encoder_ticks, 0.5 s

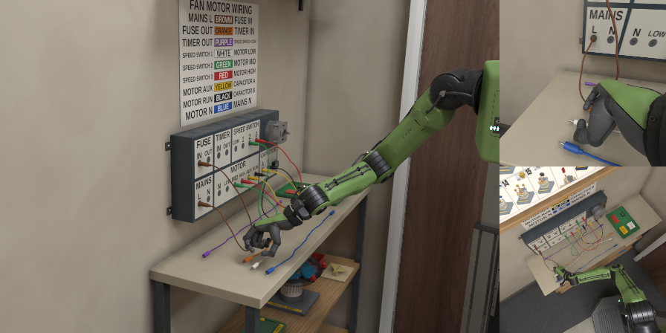R joints -8 41 92 -52 102, 480 -492 37, 49 10 -86, 28 -96 4, 11, tips 17 28 107, 18 66 108, 6 44 74, -10 40 66. Torso joints 816. Base. Camera 1390 485 647, -64 -72 -25, -75 66 2
1957,2515,3092,1461,3204,11,17,28,107,18,66,108,6,44,74,-10,40,66,816,0,0,2048

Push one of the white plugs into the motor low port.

1973,2501,3048,1493,3189,12,17,28,107,18,66,108,6,44,74,-10,40,65,816,0,0,2048
